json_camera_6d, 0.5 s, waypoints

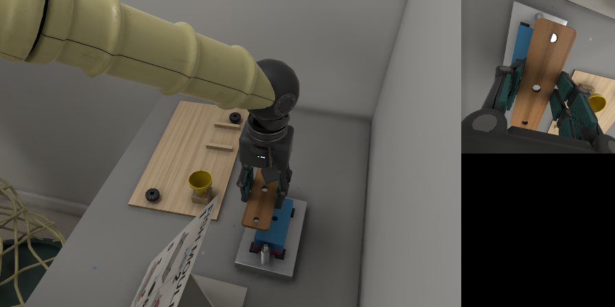R 62 67 753, 3 69 73, -96 -18 20, 49. Camera 711, -2 -70 -71
{"arm": {"position": [0.062, 0.067, 0.753], "rotation": [-0.269, 0.704, -0.657, -0.963, -0.176, 0.205], "gripper": 0.049}}

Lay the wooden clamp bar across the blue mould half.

{"arm": {"position": [0.081, 0.103, 0.750], "rotation": [-0.268, 0.700, -0.662, -0.963, -0.173, 0.206], "gripper": 0.036}}
